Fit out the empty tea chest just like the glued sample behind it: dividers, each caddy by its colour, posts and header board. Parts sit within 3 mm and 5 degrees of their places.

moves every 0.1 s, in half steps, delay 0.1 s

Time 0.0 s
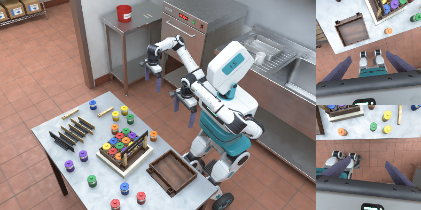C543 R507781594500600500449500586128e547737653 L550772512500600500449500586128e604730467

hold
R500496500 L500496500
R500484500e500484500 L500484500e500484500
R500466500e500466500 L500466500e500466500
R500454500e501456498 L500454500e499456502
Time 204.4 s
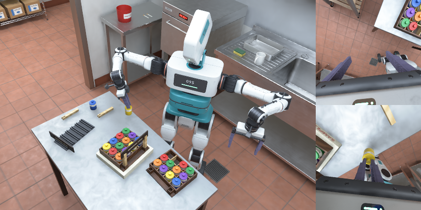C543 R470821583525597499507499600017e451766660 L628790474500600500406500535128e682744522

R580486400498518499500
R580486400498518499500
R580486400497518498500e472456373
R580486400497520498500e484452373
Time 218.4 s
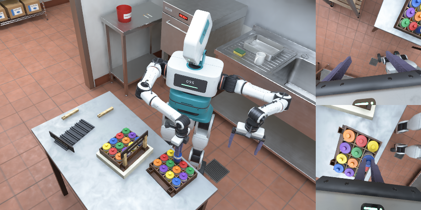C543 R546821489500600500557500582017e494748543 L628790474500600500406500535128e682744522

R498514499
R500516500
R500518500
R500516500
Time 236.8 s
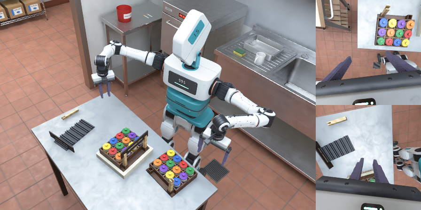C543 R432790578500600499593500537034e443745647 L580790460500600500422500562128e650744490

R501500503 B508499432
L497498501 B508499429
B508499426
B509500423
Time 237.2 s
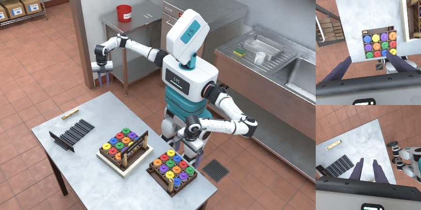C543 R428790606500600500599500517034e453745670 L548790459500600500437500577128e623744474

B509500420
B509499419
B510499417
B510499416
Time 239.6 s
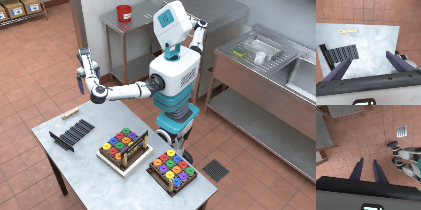C543 R528790743500600500534500406034e597745730 L406790597500600500564500577128e434744528

B505500464
R498500499500498500500 B504500469
R500500500 B503500473
L499500497 B502500478
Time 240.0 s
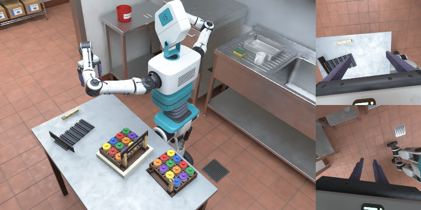C543 R542790745500600500525500403034e609745725 L405790614500600500572500569128e425744543

B502500484
R497500501 L499500497 B501500490
hold
B505500499
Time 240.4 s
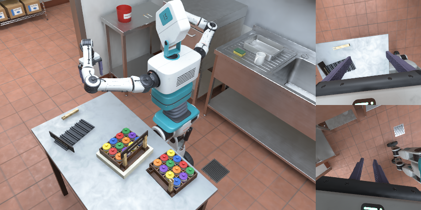C543 R547790746500600500521500402034e615745722 L405790620500600500575500566128e422744549

R501500498 B517500499
B531500498
B544500497
B553500496
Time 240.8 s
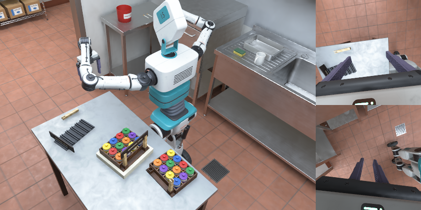C543 R542790752500600500520500402034e611745727 L400790627500600501575500566128e417744555

B559500496
B559500496
B555499496
B547499497
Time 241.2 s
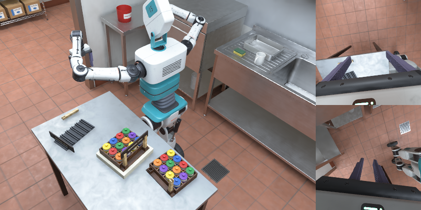C543 R527790772500600500519500402034e596745745 L383790648500600500576500565128e400744575

B536500498
B522500499
B508500499
B501500500
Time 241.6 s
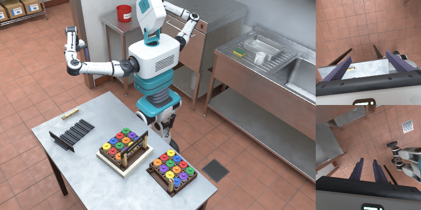C543 R518790783500600500518500402034e586745757 L374790659500600500576500565128e389744588

hold
B502500500
B504500500
B505500500
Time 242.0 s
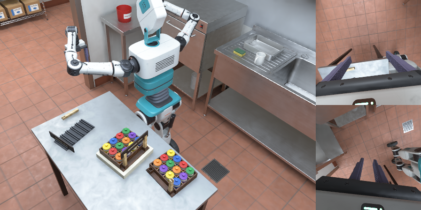C543 R518790782500600500518500402034e586745757 L374790659500600500576500565128e389744588

B506500499
B506500499
B507500500
B508500500
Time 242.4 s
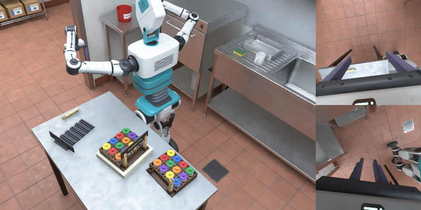C543 R517790784500600500518500402034e585745759 L372790661500600500576500564128e387744590

B508500499
B508500499
B509500499
B510500500
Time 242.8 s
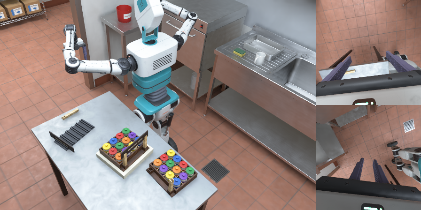C543 R515790787500600500518500402034e582745761 L370790664500600500577500564128e385744593

B510500500
B510500499
B511500499
B511500499
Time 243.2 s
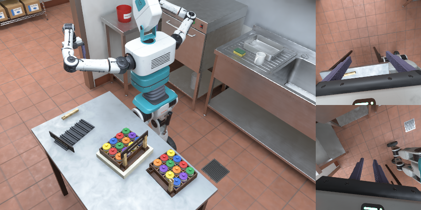C543 R512790790500600500518500402034e580745764 L367790668500600500577500564128e382744597

B511500499
B510500499
B510500500
B510500500
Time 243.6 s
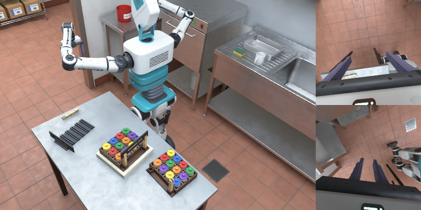C543 R510790794500600500518500402034e577745768 L364790672500600500577500564128e379744601

B511500499
B510500499
B509500499
B509500500
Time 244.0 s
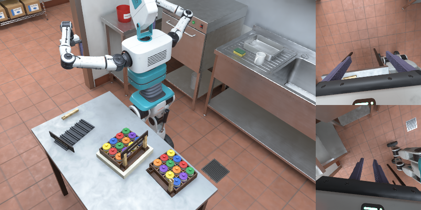C543 R507790797500600500518500402034e574745771 L361790676500600500577500564128e376744604

B509500500
B508500500
B507500499
B506500499
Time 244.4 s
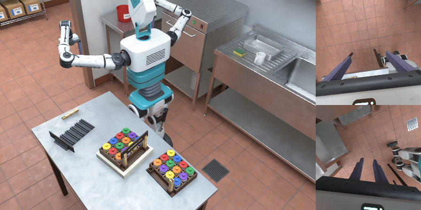C543 R505790800500600500517500402034e572745774 L359790678500600500577500564128e374744607

B505500500
B505500500
B504500500
B503500500
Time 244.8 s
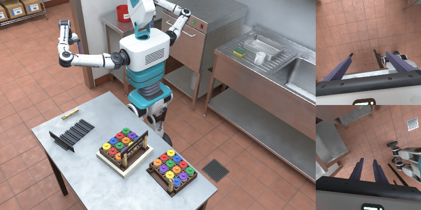C543 R504790802500600500517500402034e571745776 L358790680500600500577500564128e372744609

hold
hold
hold
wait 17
L501506488498494499460
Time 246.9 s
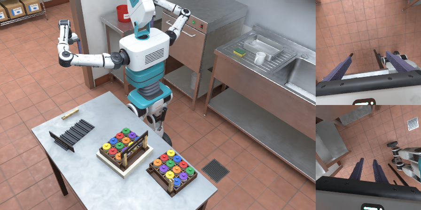C543 R503790802500600500517500402034e570745776 L357790681500600500577500564128e371744610

L501512474495488497460
L501520455493480493460
L503526439491470489500
L505532421490462486460
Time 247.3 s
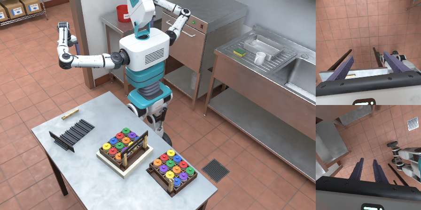C543 R503790802500600500517500402034e570745776 L358793674504600497569500572101e372746607

L506538410488458485460
L507542404488454482460
L507542404488452478460
L506542405491452477466
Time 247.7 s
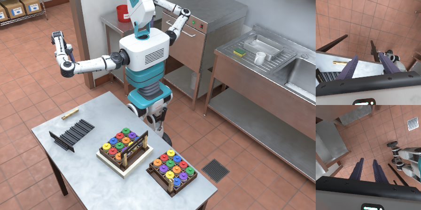C543 R503790802500600500517500402034e570745776 L359802654518598492542499591067e376752594

L506542405493452478500
L506540405496452478500
L507540408496454478500
L506542410498454477500
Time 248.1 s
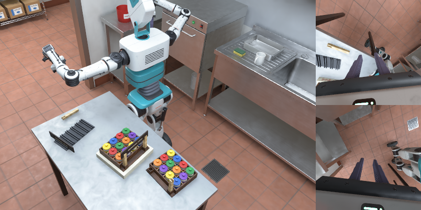C543 R503790802500600500517500402034e570745776 L360811633537593499506499600044e384759581

L506542410500452478500e546530456
L504540411503452478500e544522460
L503540413506454480500e538500465
L502540412506454480500e537482470
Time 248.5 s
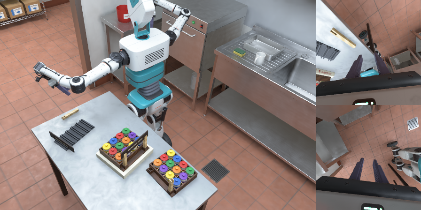C543 R503790802500600500517500402034e570745776 L361820614550585516470499595044e394764571

L501538413508452481500e523484480
L498538417510454482500
L498540421510458485500
L497544440509466490500
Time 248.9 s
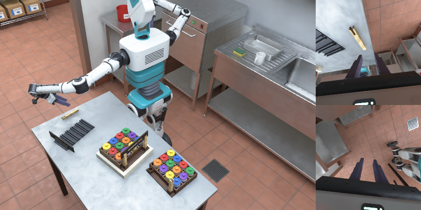C543 R503790802500600500517500402034e570745776 L361828595552575541439500579044e400762567

L498548460507476493500
L497544479502488497500
L497534491
L499520497
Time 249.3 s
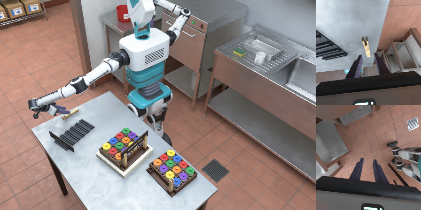C543 R503790802500600500517500402034e570745776 L361838587549570552427500569044e397763569

hold
hold
hold
L501514498
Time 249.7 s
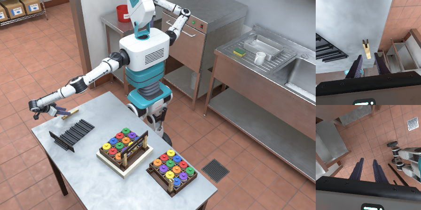C543 R503790802500600500517500402034e570745776 L361839587549571551428500569044e396764570

L501528498
L500532500
L497530501500500500460
L498518499500500500460
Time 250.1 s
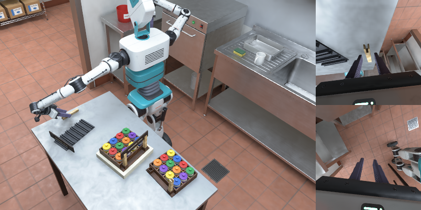C543 R503790802500600500517500402034e570745776 L361845587549571551428500569044e394765571

L498506499500500500460
hold
L500500500500500500464
hold
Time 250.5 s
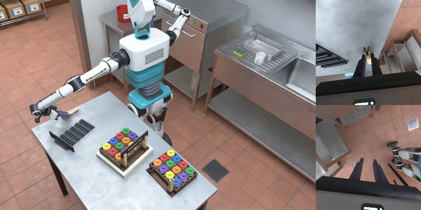C543 R503790802500600500517500402034e570745776 L361846587549570551427500569017e392765573

hold
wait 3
L500486500
L502470501
L502450501
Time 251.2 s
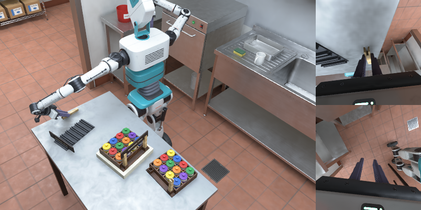C543 R503790802500600500517500402034e570745776 L361844587549571551427500569017e393765573

L502430501
L500410500500500500500
L501396498497500501500
Re500500500 L501390498490500508500e540464474
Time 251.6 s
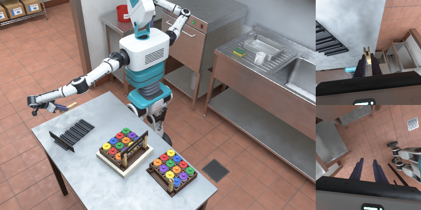C543 R503790802500600500517500402034e570745776 L361828587548572551427500569017e399762567

L499392497484500516500e547440474
L498390496479500520500e541420482
L495390497479500520500e538408494
L494394498479500520500e534404504
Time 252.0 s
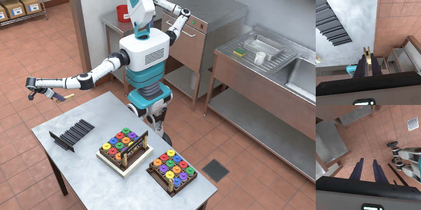C543 R503790802500600500517500402034e570745776 L360804585538584540427500569017e409750561

L494400498479500520500e534402514
L497414498483500518500e530410520
L497430498488500514500e525432520
L497450498492500509500
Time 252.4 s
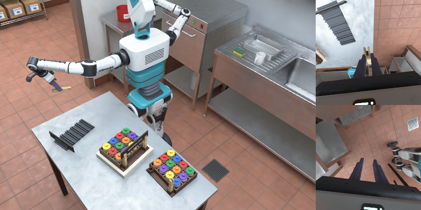C543 R503790802500600500517500402034e570745776 L359784585525593526427500569017e416729564

L498468499494500506500
L498484499
L500494500499500502500
hold
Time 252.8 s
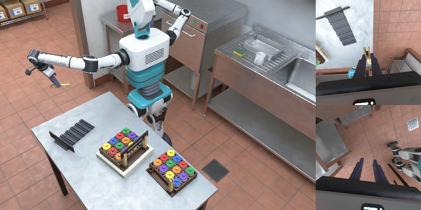C543 R503790802500600500517500402034e570745776 L359777584522595522427500569017e419723566

hold
hold
B492500500
B477500499
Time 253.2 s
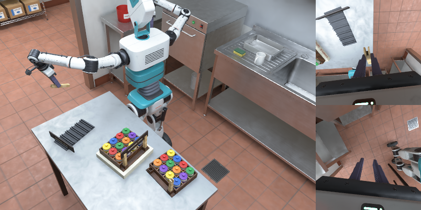C543 R503790802500600500517500402034e570745776 L359778585521595522427500569017e419723566

B461500498
B453500498
B454500498
B463500498
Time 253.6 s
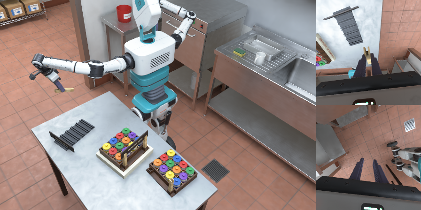C543 R515790789500600500517500401034e580745765 L370777572521595522428500569017e428723555

B479500499
B493500502
B496500510
B489500522
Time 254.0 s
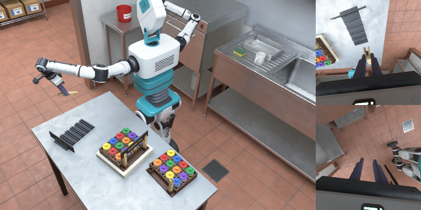C543 R520790783500600500517500401034e587745756 L375778565521595522428500569017e435723547

B480500533
R502496494 L504498491 B473499543
B467498552
B462498560
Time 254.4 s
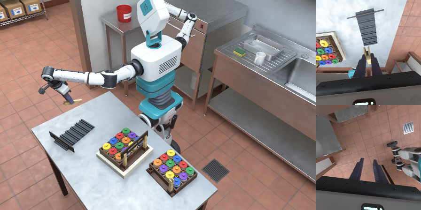C543 R510790775500600500528500404034e581745757 L390778543519595524420500561017e448723534

R500500500 L503500499 B459498567
B456497573
L501500498 B453496576
L503498499 B452496578
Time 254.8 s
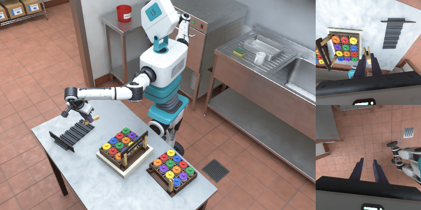C543 R495790759500600500547500412034e568745755 L426778507513595528410500543017e484723511

B452497578
B453497577
R498500499 B455497574
R500500500 B458497569
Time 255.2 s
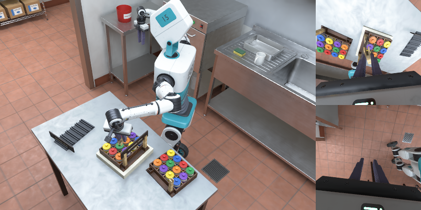C543 R483790736500600500566500425034e555745750 L475778475506595530402500520017e530723492

B462498563
B466498555
R499500502 L496500502 B471499547
B477499537
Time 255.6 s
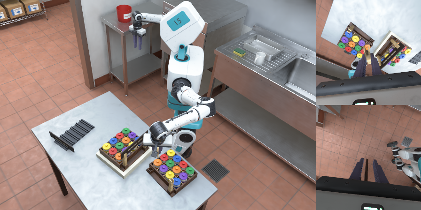C543 R477790717500600500579500439034e545745744 L518778459500595531400500502017e571723486

R501502503 B484499526
B491500515
R499502504 L494500501
hold
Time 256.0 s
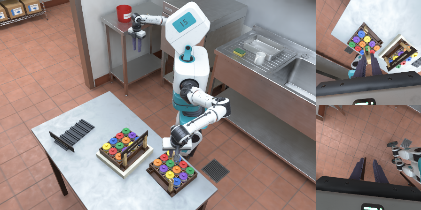C543 R477790710500600500583500444034e541745741 L534777455498595531400500495017e589723486

hold
R500500500
hold
hold
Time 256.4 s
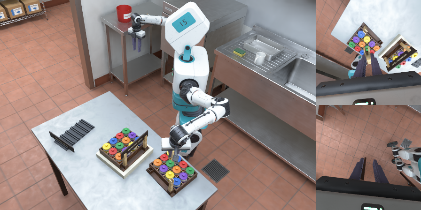C543 R476790711500600500583500444034e541745741 L533778455499595531400500495017e588723486

hold
hold
L499504502496510499500
L496510502490520500500
L491516503487530501500
